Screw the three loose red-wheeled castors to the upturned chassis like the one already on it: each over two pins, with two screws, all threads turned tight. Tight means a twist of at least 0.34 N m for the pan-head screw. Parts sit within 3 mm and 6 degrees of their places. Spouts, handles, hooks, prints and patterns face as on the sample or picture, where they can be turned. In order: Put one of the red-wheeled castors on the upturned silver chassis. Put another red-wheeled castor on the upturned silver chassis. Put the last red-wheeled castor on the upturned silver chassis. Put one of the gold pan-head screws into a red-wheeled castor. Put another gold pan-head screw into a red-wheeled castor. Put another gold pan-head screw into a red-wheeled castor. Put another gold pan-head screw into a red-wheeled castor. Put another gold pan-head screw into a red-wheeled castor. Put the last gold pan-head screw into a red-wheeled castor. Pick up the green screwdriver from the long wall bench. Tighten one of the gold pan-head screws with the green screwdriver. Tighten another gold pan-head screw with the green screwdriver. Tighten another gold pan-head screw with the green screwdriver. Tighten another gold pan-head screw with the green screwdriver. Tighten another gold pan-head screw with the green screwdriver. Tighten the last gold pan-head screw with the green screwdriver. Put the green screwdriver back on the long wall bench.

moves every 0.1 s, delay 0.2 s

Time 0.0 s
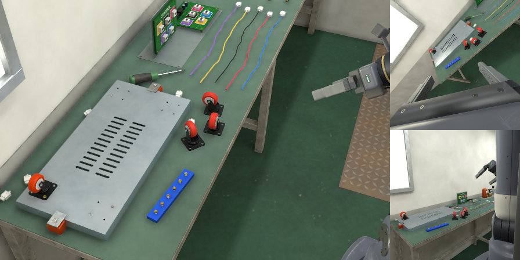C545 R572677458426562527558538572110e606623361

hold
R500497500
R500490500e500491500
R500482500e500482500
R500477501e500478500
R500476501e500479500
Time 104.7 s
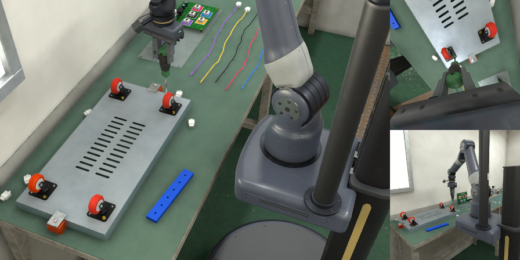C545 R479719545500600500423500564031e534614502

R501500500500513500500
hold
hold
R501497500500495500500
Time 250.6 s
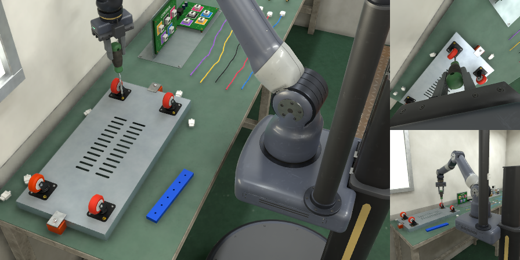C545 R443719550500600500579500561031e510630510

R501501500500556500500
R501501500500559501500
R502501500500558501500
R501501500500559501500
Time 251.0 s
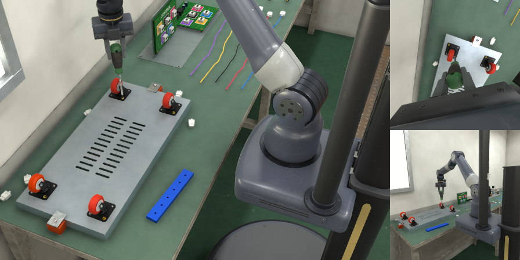C545 R443719550500600500599500511031e510631510

R501501499500559501500
R501501499500559501500
R501501499500557501500
R501501500499557501500
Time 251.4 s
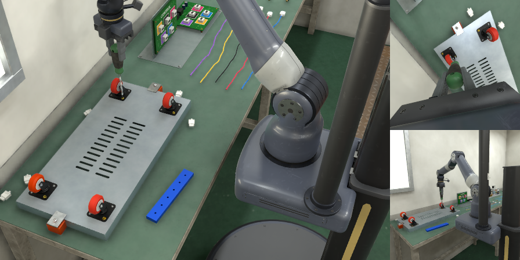C545 R443720550500600500572500431031e511630510

R500501500499558501500
R500501499500559501500
R500501499500558501500
R500501499500558501500
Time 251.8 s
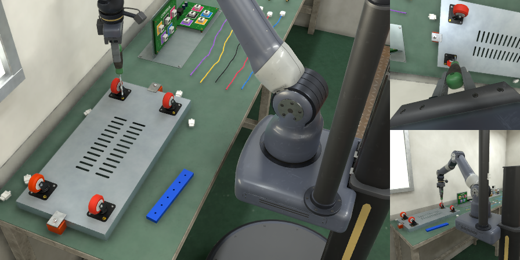C545 R444720550500600500494500400031e511630510

R500501500500559501500
R500501500500558501500
R500501500500558501500
R500501500500559501500
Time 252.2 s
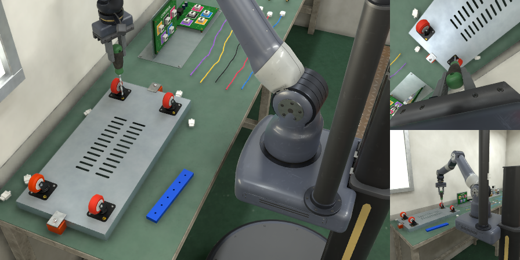C545 R443720549500600500420500441031e510630510

R500501500500559501500
R500501500500559501500
R500501500500558501500
R500501500500555500500
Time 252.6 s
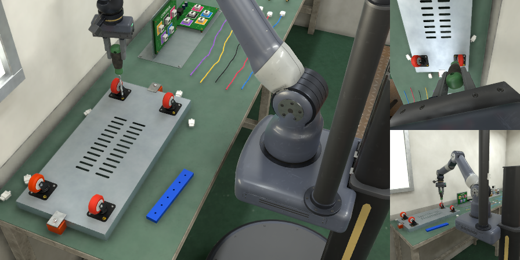C545 R443720549500600500403500523031e510631510

R500501500500534500500
R501501500500513501500
hold
hold
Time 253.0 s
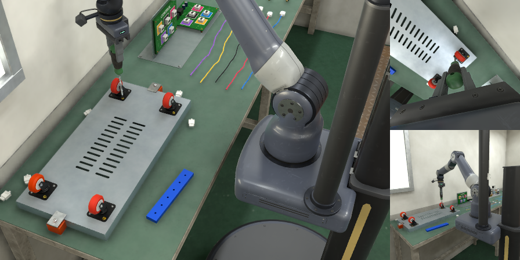C545 R443720549500600500442500581031e510631510

R500497500501495500500
R500494500501487500500
R501494500500470501500
R502497499500453500500
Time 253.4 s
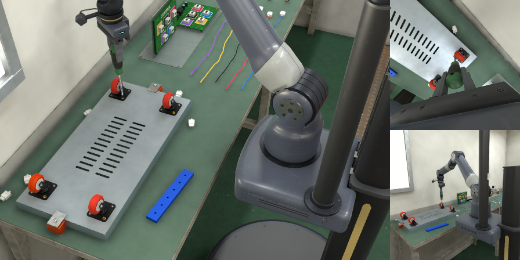C545 R443719549500600500441500581031e510631510

R502499499500445500500
R502499500500444500500
R502499500500444500500
R502499500500443500500
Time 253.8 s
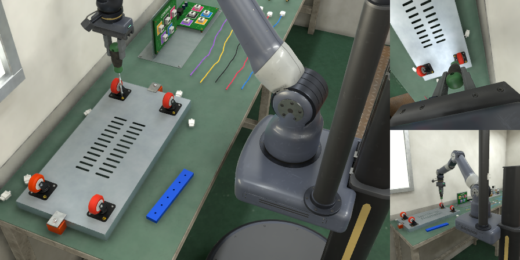C545 R443718549500600500405500531031e511630509

R502499500500443500500
R502499500501444500500
R501499500501444500500
R501499500500444500500
